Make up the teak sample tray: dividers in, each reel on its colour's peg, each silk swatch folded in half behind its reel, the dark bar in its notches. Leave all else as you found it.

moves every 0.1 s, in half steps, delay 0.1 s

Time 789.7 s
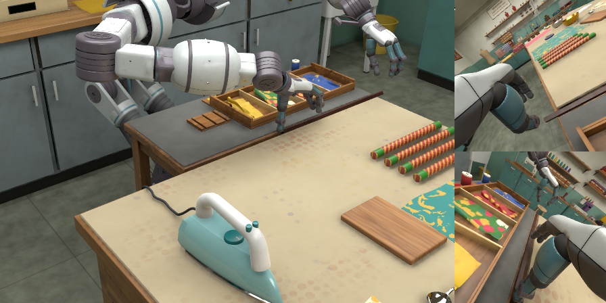C531 R552695628516598512578480559119t522486651i530630653m506630655e415634593 L632683692518596477441529576044t521474653i530410655m506410654e587626837

hold
hold
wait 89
R503500503
R508500507
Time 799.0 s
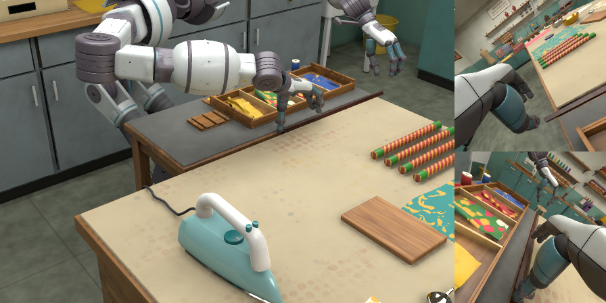C531 R552695628516598512578480559119t522486651i530630653m506630655e415634593 L632683692518596477442529576044t521474653i530410655m506410654e587626837

R517500512
R522500515
R526500519
R525500520
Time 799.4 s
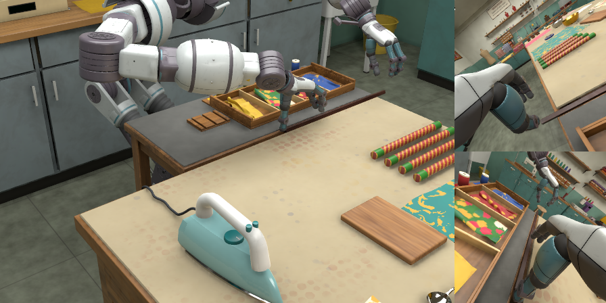C531 R556695630516598512578480559119t522486651i530630653m506630655e420633593 L632683692518596477441529576044t521474653i530410655m506410654e587626837

R525500520
R525500520
R525500520
R525500520
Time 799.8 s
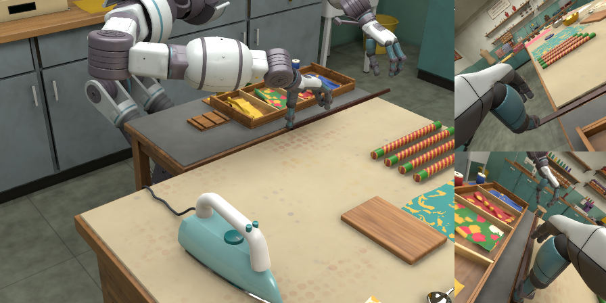C531 R561695635516598512578480559119t522486651i530630653m506630655e425632593 L632683692518596477442529576044t521474653i530410655m506410654e587626837

R525500520
R526500519
R526500519
R525502520
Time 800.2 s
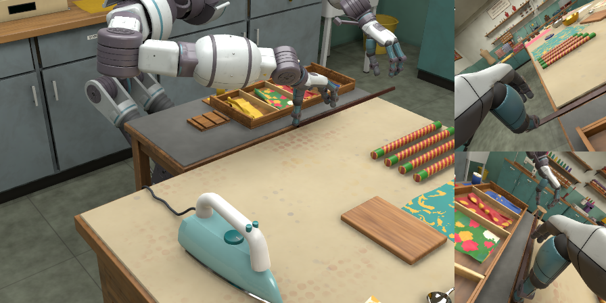C531 R567695638516598512578480559119t522486651i530630653m506630655e431630594 L632683692518596477441529576044t521474653i530410655m506410654e587626837

R525502520
R525500520
R525500520
R525500520
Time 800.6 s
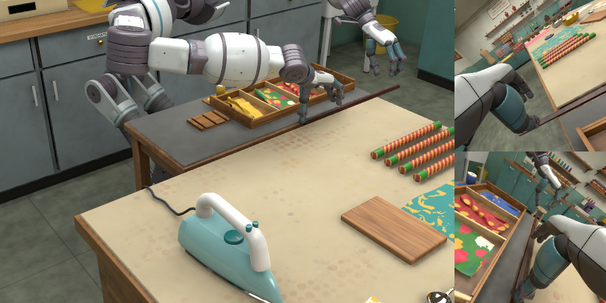C531 R572695643516598512578480559119t522486651i530630653m506630655e437629595 L632683692518596477441529576044t521474653i530410655m506410654e587626837

R525500520
R526500519t499501500
R526500519
R524500518
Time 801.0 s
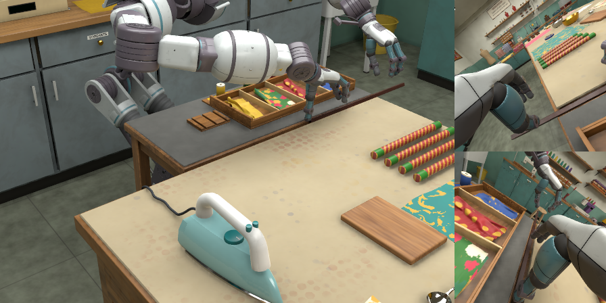C531 R577695647516598512578480559119t522486651i530630653m506630655e443628596 L632683692518596477442529576044t521474653i530410655m506410654e587626837

R520500517
R515500513t500502500
R512500508t501503500
R510500507t501503501
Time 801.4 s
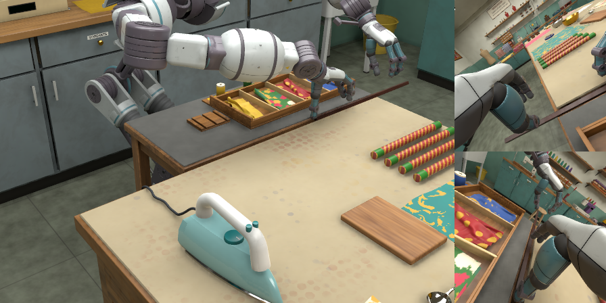C531 R581695650516598512578480559119t521487651i530630653m506630655e447627597 L632683692518596477441529576044t521474653i530410655m506410654e587626837

R510500507
R508500507t500500501
R508500507t500501500
R508502507t500503500
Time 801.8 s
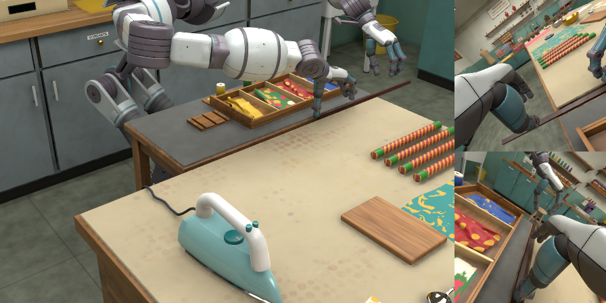C531 R583695651516598512578480559119t522487652i530630653m506630655e449627598 L632683692518596477442529576044t521474653i530410655m506410654e587626837

hold
Rt500503500
hold
hold
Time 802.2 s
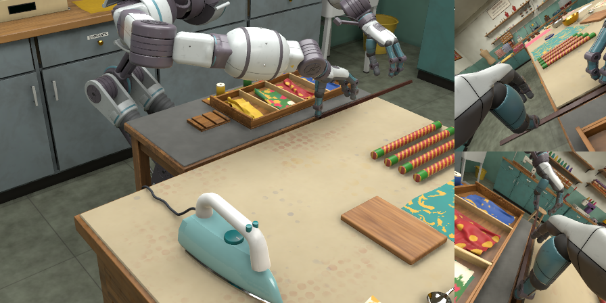C531 R584695652516598512578480559119t522491652i530630653m506630655e450627598 L632683692518596477442529576044t521474653i530410655m506410654e587626837

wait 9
Rt501501500
hold
hold
hold
hold
Rt500500501
hold
hold
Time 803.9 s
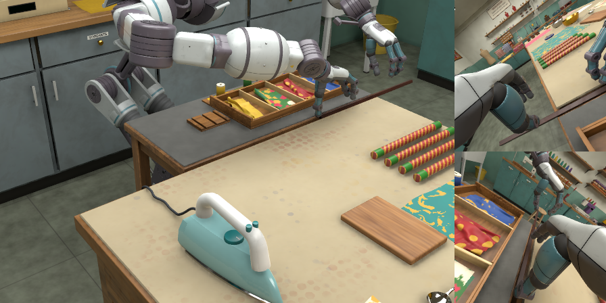C531 R584695652516598512578479559119t523491652i530630653m506630655e450627598 L632683692518596477442529576044t521474653i530410655m506410654e587626837

Rt499501500
hold
hold
hold
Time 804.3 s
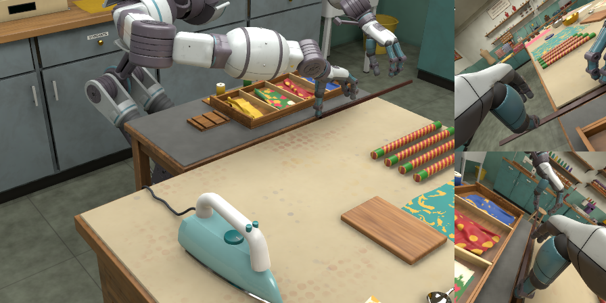C531 R584695652516598512578479559118t522491652i530630653m506630655e450627598 L632683692518596477442529576044t521474653i530410655m506410654e587626837

hold
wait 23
Rt501500500 L499508504496500499500t500499500i500501500
L496516505495500496500t500495500i500505500m500504500
Rt500498501 L496522507493500496500i500506500m500505500
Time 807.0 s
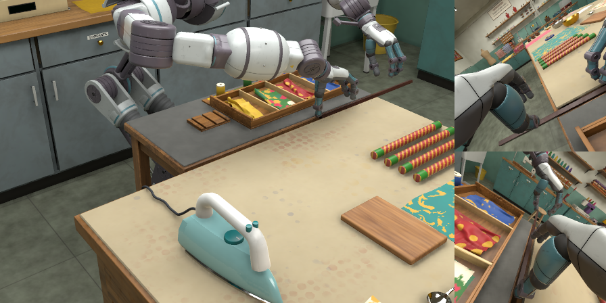C531 R584695652516598512578479559118t523491652i530630653m506630655e450627598 L632684692519595475442531575041t522472653i530411655m506410654e587628839

Rt499496500 L494520506493500496500t500496500i500506500m500505500
Rt499496500 L496520507494500494500t500497500i500504500m500505500e498514514
Re500498500 L494518505494500494500t500499500m500501500e498516514
L494518505493502496500t500493499i500505499m500502500
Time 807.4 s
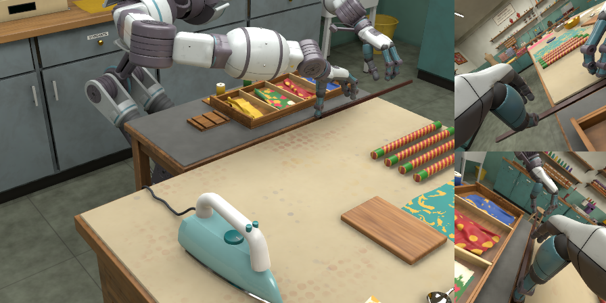C531 R584695652516598512578479559119t522487652i530630653m506630655e450627598 L631688693523593471443537573031t522468653i530417655m506416654e587632842

L496520507493500496500t500499500i500501500
L496520507493500496500t500498500i500502500
L494518506493500496500t500493499i500504499m500504499
L497512503t500501500i500499500m500501500
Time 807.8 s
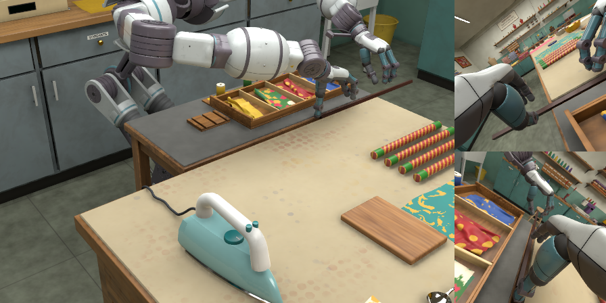C531 R584695652516598512578479559119t522487652i530630653m506630655e450627598 L630692694526591466445542572024t522464653i530420654m506418654e586638845

L499504502499500497500
hold
Lm500499500
hold
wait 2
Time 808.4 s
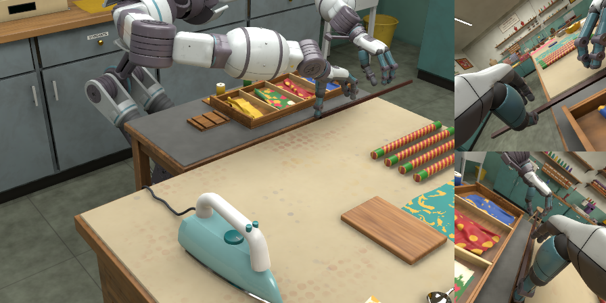C531 R584695652516598512578479559119t522487652i530630653m506630655e450627598 L630692694527590466445543571028t522466653i530418655m506418654e586639845

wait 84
L501502498
L503506497
L504512495
L504516495
L506522494
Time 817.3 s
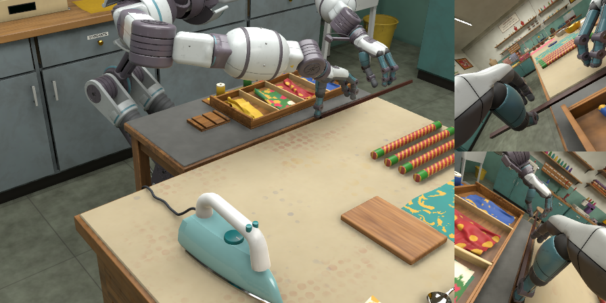C531 R584695652516598512578479559119t522487652i530630653m506630655e450627598 L630694694527590466445543572028t522466653i530418655m506418654e587640844

L507524492
L505524491
L505518491e504504487
Re501508498 L504514495
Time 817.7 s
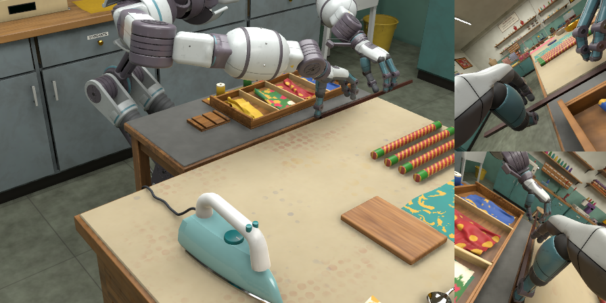C531 R584695652516598512578479559119t522487652i530630653m506630655e450627598 L632699692526590466445543572028t522466653i530418655m506418654e588642842

L503508497
R500502500
hold
hold
hold
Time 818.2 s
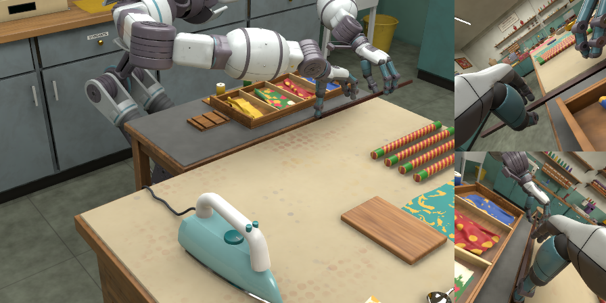C531 R584695652516598512578479559119t522487652i530630653m506630655e450628598 L632700691527590466445543572028t522466653i530418655m506418654e588642841

L500500500
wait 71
L500502500
L500504500
hold
hold
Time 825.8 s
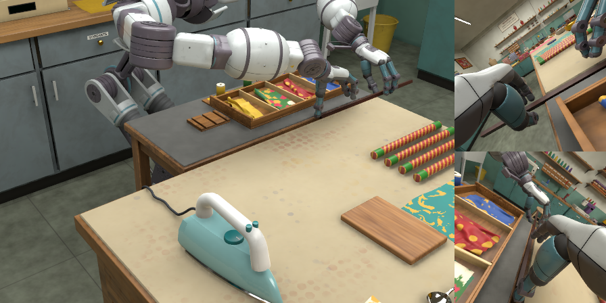C531 R584695652516598512578479559119t522487652i530630653m506630655e450628598 L632701691526590466445543572028t522466653i530418655m506418654e588642841

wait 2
Li500501500
Lt500497500i500504500m500504500
Lt500496500i500505500
Li500505500m500504500
Lt500497500i500505500m500504500
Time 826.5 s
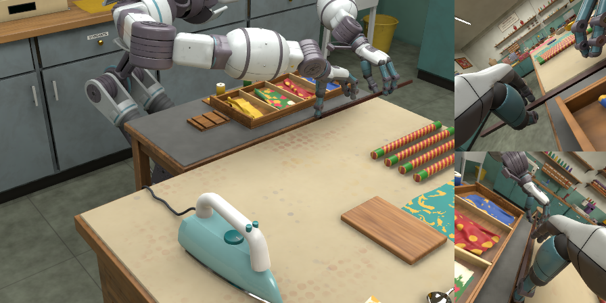C531 R584695652516598512578479559119t522487652i530630653m506630655e450628598 L632701691527590466445543572020t522463653i530423655m506422654e588642841

Lt500497500i500505500m500504500
Li500505500m500504500
Lt500497500i500505500m500505500
Lt499497500i500500499m500505500
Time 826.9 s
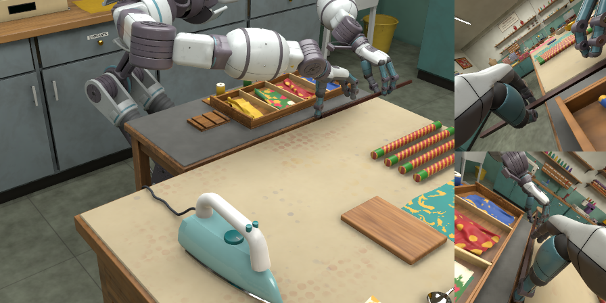C531 R584695652516598512578479559119t522487652i530630653m506630655e450628598 L632700691527590466445543571012t522460653i530428655m506427654e588642841

Lt499497500i500499499m500505500
Lt500497501m499500500
Lt501496499i500505499m500502499
Lt501488496i500511497m500505497
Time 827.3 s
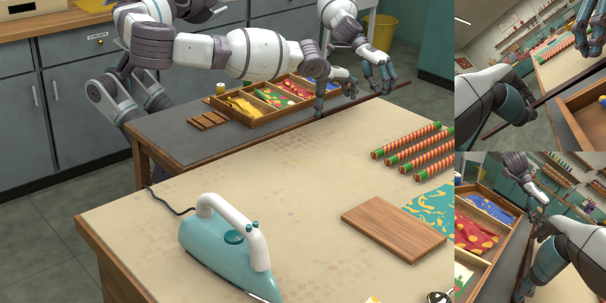C531 R584695652516598512578479559119t522487652i530630653m506630655e450628598 L632701691527590466445543572009t521458654i530427654m506428655e588642841

Lt502480492i500515495m501508496
Lt502479492i499515494
L500500500i499515495m501508497
hold
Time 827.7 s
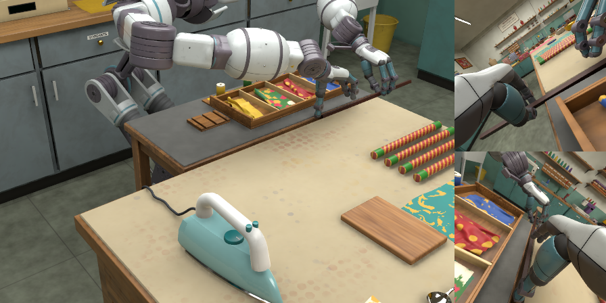C531 R584695652516598512578479559119t522487652i530630653m506630655e450628598 L632701691527590466445543571006t522456652i530429654m506429654e588642841

hold
hold
hold
hold
hold
hold
hold
hold
hold
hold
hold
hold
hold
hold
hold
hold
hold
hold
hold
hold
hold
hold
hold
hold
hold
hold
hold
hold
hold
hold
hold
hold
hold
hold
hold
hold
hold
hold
Lt503480493i499516494
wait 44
Lt502481493i500516493m500507497
hold
hold
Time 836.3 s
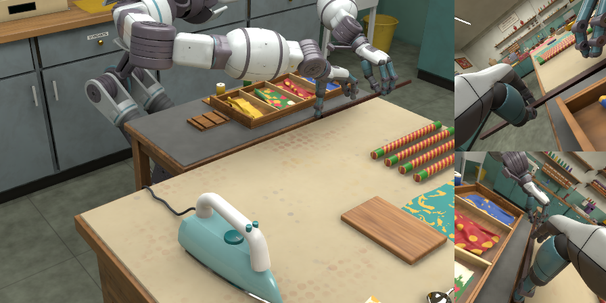C531 R584695652516598512578479559119t522487652i530630653m506630655e450628598 L632700691527590466445543571006t522456652i529430654m506430654e588642841

R500498500
R498494499
R497488497
R495480496
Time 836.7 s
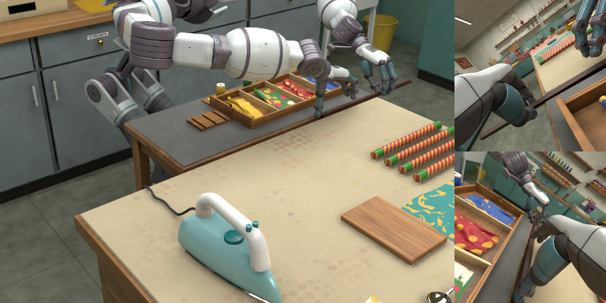C531 R584694652516598512578479559119t522487652i530630653m506630655e450627598 L632700691527590466445543571006t522457652i530430654m506430654e588642841

R493474496
R492468493
R487464489
R479460487
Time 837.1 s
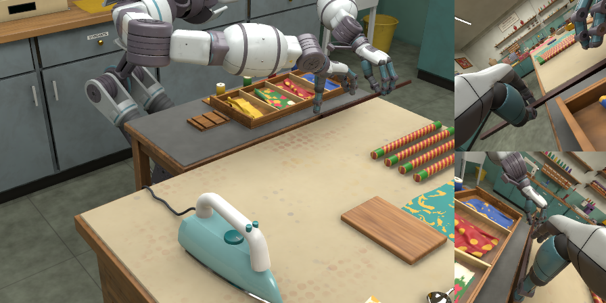C531 R582689650517598512578479559119t522487652i530630653m506630655e447625597 L632700691527590466445543571006t522457652i530430654m506430654e588642841

R469456484
R464452480
R455450477
R449454476499500502500
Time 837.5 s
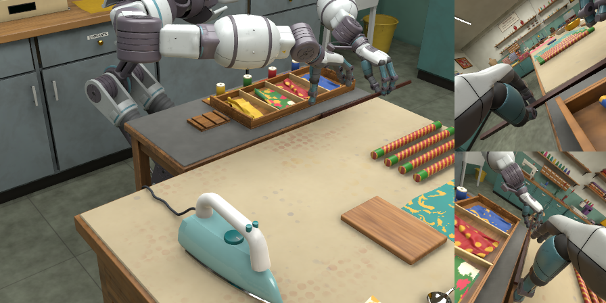C531 R576680647517598512578479559119t522487652i530630653m506630655e438622596 L632700691527590466445543571006t522457652i530430654m506430654e588642841

R442462471
R436472470499500504500
R427482467498500506500
R420490467496500505500
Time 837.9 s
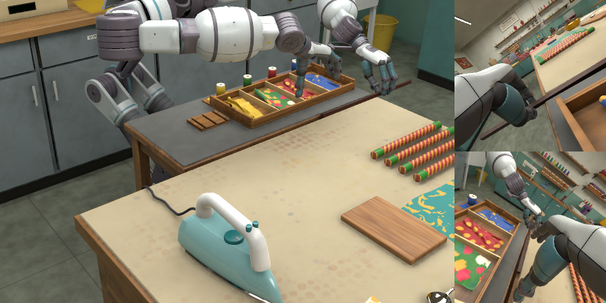C531 R563672641516598512578480559119t522487652i530630653m506630655e424621595 L632701691526590466445543571006t522457652i530430654m506430654e588642841

R417496464496500505500
R415498463496498507500
R415498463496498507500
R415498463496500507500e424526503
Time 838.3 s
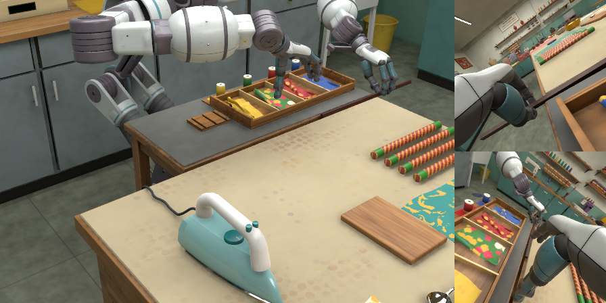C531 R546671634512599509578485560119t522487652i530630653m506630655e408624595 L632700691527590466445543571006t522457652i530430654m506430654e588642841

R413498462496500507500
R414500460496500507500
R415498463496500507500
R415498463498500508500
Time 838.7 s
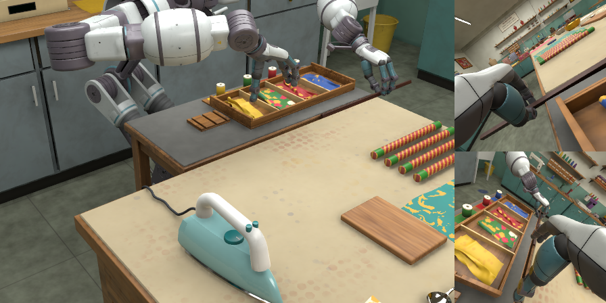C531 R528671626509599506579489560119t522487652i530630653m506630655e391630597 L632700691527590466445543571006t522457652i530430654m506430654e588643841

R415498463498500508500
R413498462496500507500
R413500462496500507500
R415498463496498507500
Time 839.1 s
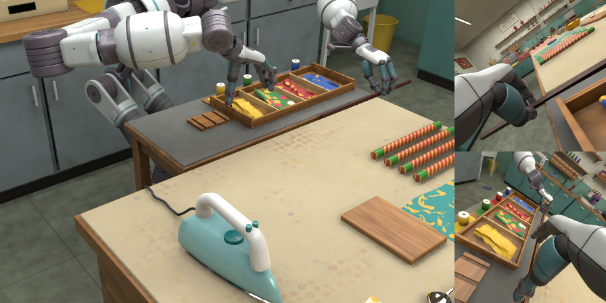C531 R510671618506600503580494560119t522487652i530630653m506630655e376636600 L632700691527590466445543571006t522457652i530430654m506430654e588643841

R421500465496498507500
R430498468496500507500
R447500475
R466498483499500504500
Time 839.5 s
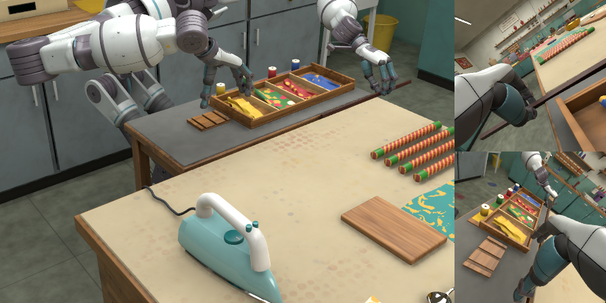C531 R494671612502600501580498560119t522486652i530630653m506630655e366643604 L632700691527590466445543571006t522457652i530430654m506430654e588643841

R483500493
hold
R500500500
hold
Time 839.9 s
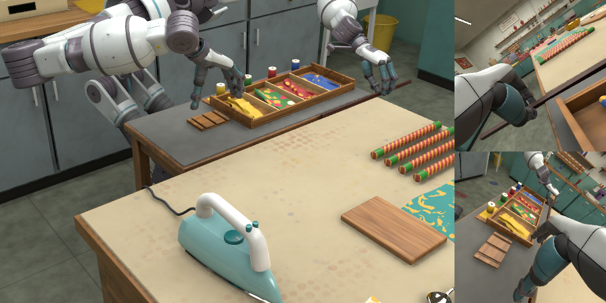C531 R491671610501600501579499561119t522486652i530630653m506630655e365643605 L632700691527590466445543571006t522457652i530430654m506430654e588643841

hold
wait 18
L500496500
L500492500
L499488502
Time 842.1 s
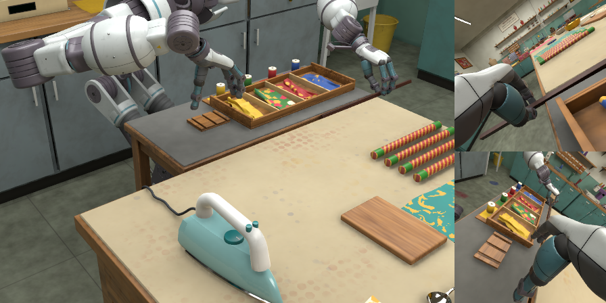C531 R491671610501600501579499561119t522486652i530630653m506630655e365643605 L632700691526590466445543571006t522457652i530430654m506430654e588642841

L499486502
L499484502
L500480500501500503500
L498476499505500506500
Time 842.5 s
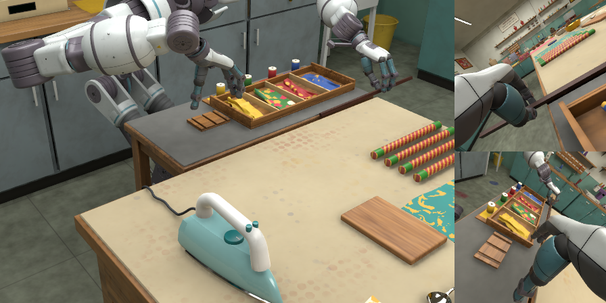C531 R491671610501600501579499561119t522486652i530630653m506630655e365643605 L632697692526590466445543572006t521457652i530431654m506430654e588641842

L499470497510500507500e502448482
L498468499515500511500e503436476
L499462497519500514500
L496466499522500517500
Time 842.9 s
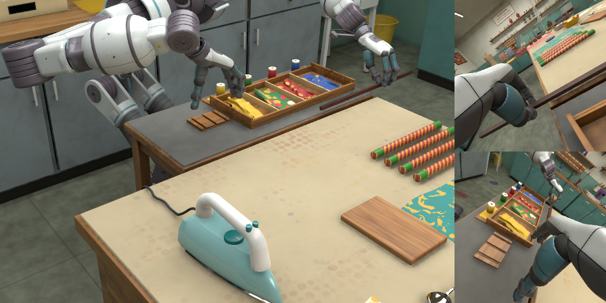C531 R491671610501600501580499561119t522486652i530630653m506630655e365644605 L631691692519595475442532575006t521457652i530431654m506430654e588630838

L499462497521500515500
L496468499519500514500
L498478499513500511500
L498486499508500507500
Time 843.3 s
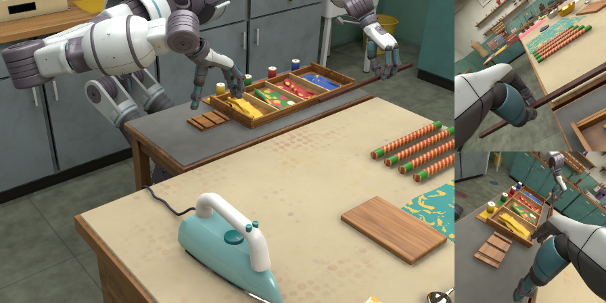C531 R491671610501600500579499561119t522486652i530630653m506630655e365644605 L630685692510599487440516578006t521457652i530431654m506430654e588621832

L500494500505500504500
hold
hold
hold
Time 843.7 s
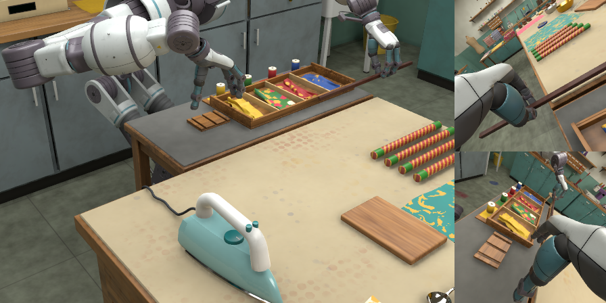C531 R491671610501600501579499561119t522486652i530630653m506630655e365644605 L630684692508599489439514578006t521457652i530431654m506430654e588620831

hold
hold
hold
hold
hold
hold
hold
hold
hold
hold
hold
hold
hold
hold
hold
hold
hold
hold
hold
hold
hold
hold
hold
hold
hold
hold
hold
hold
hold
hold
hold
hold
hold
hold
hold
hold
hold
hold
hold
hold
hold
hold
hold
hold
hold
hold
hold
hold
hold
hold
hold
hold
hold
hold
Lt503480493
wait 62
Lt504480493i500516493
hold
hold
hold
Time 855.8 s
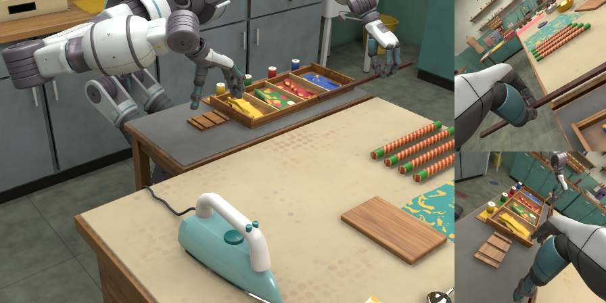C531 R491671610501600501579499561119t522486652i530630653m506630655e365644605 L630684692508599489439514578006t522457653i531431654m506430654e588620831

hold
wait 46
Lt505479493i498515494
hold
hold
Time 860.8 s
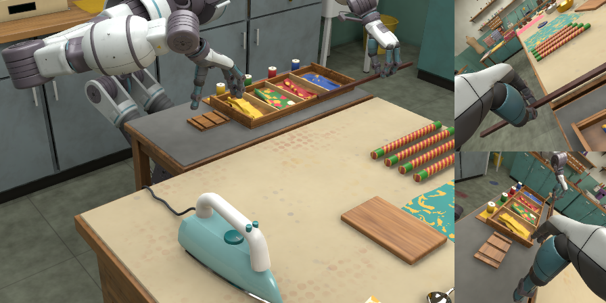C531 R491671610501600501579499561119t522486652i530630653m506630655e365644605 L630684692508599489439514578006t523457653i531431654m506430654e588620831

hold
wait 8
Lt503480493i499516493
hold
hold
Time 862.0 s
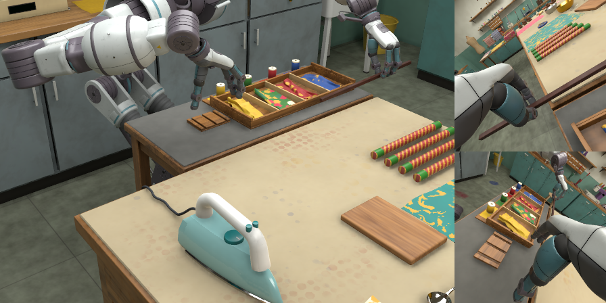C531 R491671610501600501579499561119t522486652i530630653m506630655e365644605 L630684692508599489439514578006t523457653i531431654m506430654e588620831

hold
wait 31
Lt502479493m500505498
hold
hold
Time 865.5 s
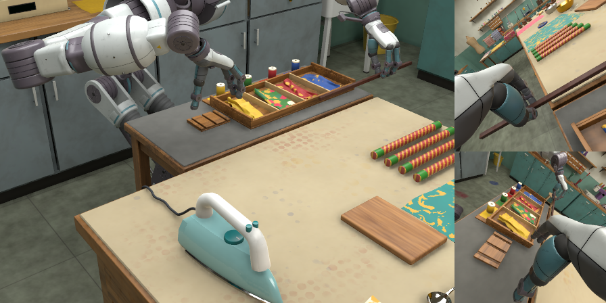C531 R491671610501600501579499561119t522486652i530630653m506630655e365644605 L630684692508599489439514578006t522457653i531431654m506430654e588620831

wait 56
Lt504479493
hold
hold
hold
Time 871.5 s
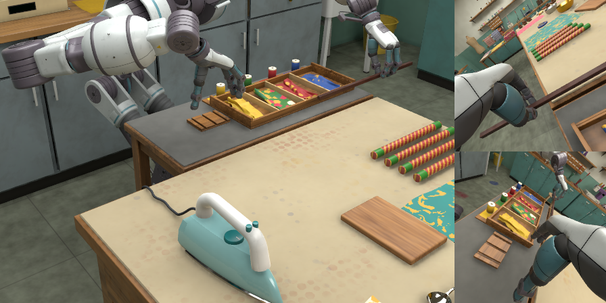C531 R491671610501600501579499561119t522486652i530630653m506630655e365644605 L630684692508599489439514578006t522457653i531431654m506430654e588620831

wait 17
L494498500t504475491i498518493m500507497
L485498500t504472489i498520491m500508496
L473496498t505470489i499521491m501509496e497490501
L463496499501500503500i500521491m501509496e497484497
L451494497503500503500
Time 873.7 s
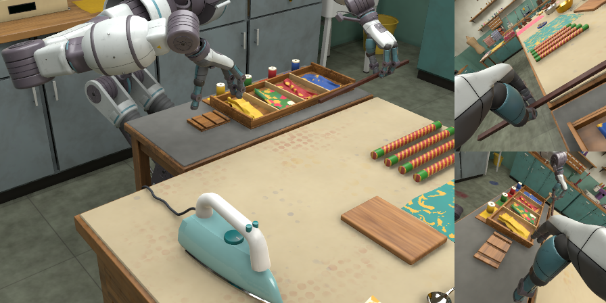C531 R491671610501600501579499561119t522487652i530630653m506630655e365643605 L627683692508599489439514578006t522457653i531431654m506430654e587618832

L444494497505500504500t504470488i497521490
L442492497
L440492496503500503500
L440496496503500503500
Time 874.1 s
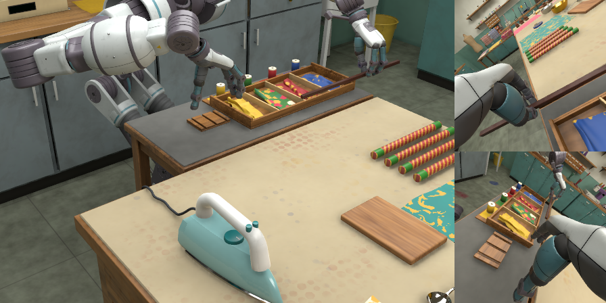C531 R491671610501600501579499561119t522486652i530630653m506630655e365643605 L615682691507599491439511579006t522457653i533432654m507430654e587617831

L439496495503500503500e498486493
L436498497e496482492
L434498496503500503500
L434500496
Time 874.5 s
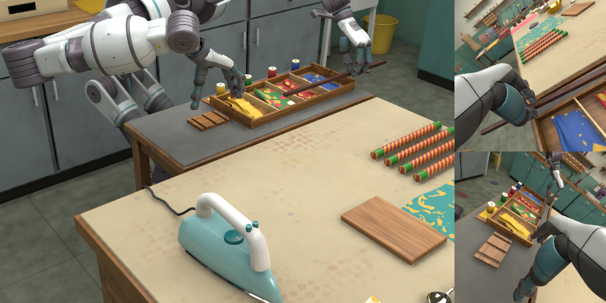C531 R491671610501600501579499561119t522486652i530630653m506630655e365644605 L602682691505600493439509579006t523457653i533432654m507430654e586614830

L434502496
L432504496501500503500e500490485
L432502496503500503500e500484481
L432502496e498480479
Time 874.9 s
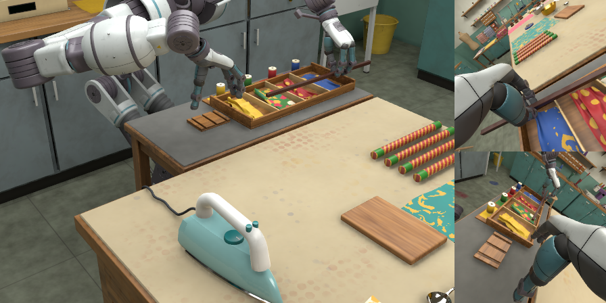C531 R491671610501600501579499561119t522486652i530630653m506630655e365643605 L588682690504600494439507579006t522457653i533432654m507430654e586612827

L432502497t505470488i496522490
L434502496501500503500e503496478
L436502497e510520476
L442504497503500503500e512524476
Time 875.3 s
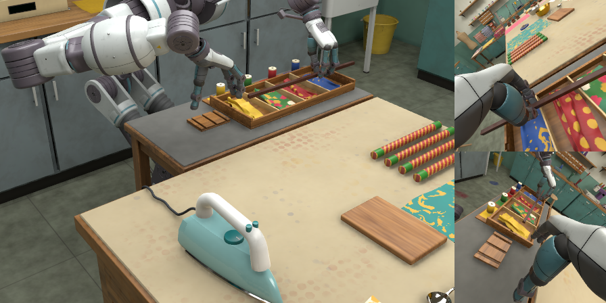C531 R491671610501600501579499561119t522486652i530630653m506630655e365643605 L575683689503600496438506579006t523457653i533432654m507430654e587611823

L448506498e506510475
L459506498
L465508497
L477510499
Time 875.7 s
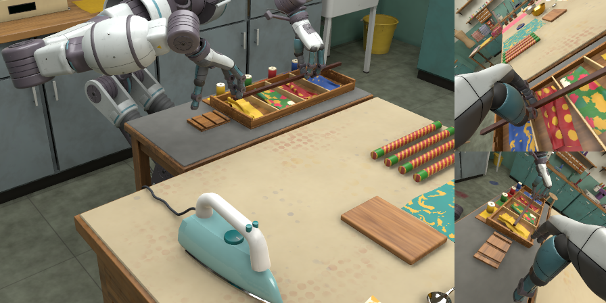C531 R491671610501600501579499561119t522486652i530630653m506630655e365643605 L565684689503600497438504579006t523457653i533432654m507430654e588613818

L484510499
L490506499
L494504500
hold
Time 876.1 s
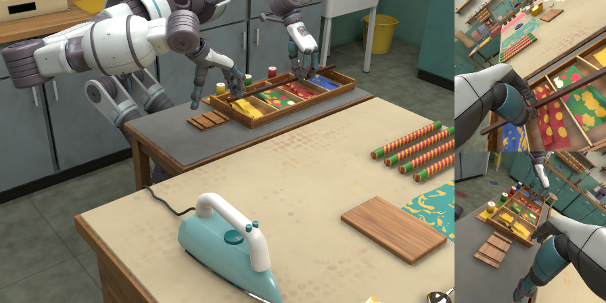C531 R491671610501600501579499561119t522486652i530630653m506630655e365643605 L561686688502600497438504579006t523457653i533432654m507430654e589613817

hold
hold
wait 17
Lt506469488
hold
